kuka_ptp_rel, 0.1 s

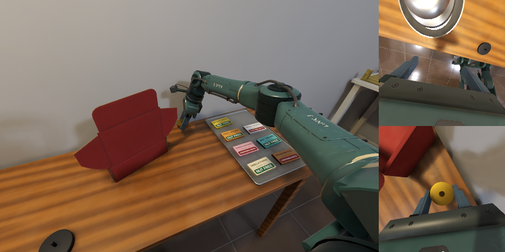R joints 81 28 -91 39 -72 70 -64, 651 -246 63, 13 34 -93, 94 -34 0, 52. L joints 44 87 -18 106 95 -115 19, 342 471 269, 0 0 -100, 0 -100 0, 110. Torso joints 335. Base. Head -24 39. Camera 108 -35 514, 71 -32 -63, -41 -91 0

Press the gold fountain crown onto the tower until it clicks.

R: PTP_REL {A1 0.04, A2 0.15, A3 -0.01, A4 0.25, A5 -0.02, A6 0.00, A7 0.11}
R: GRIP(42.1)
